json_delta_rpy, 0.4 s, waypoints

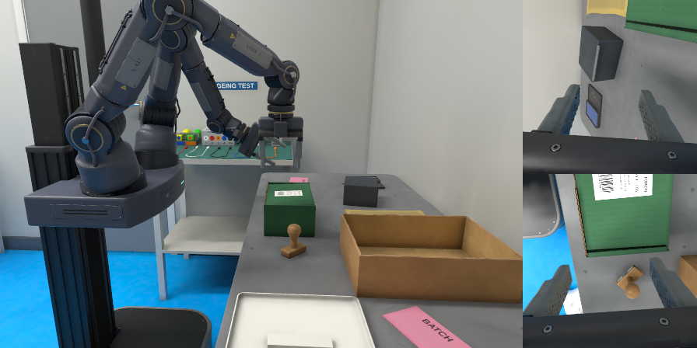R 493 -100 197, 0 0 -100, 100 1 0, 80. L 478 162 172, 87 1 -50, -50 -1 -87, 60. Camera 507 -1002 395, -7 97 -24, 100 7 0

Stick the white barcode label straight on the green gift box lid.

{"done": true}
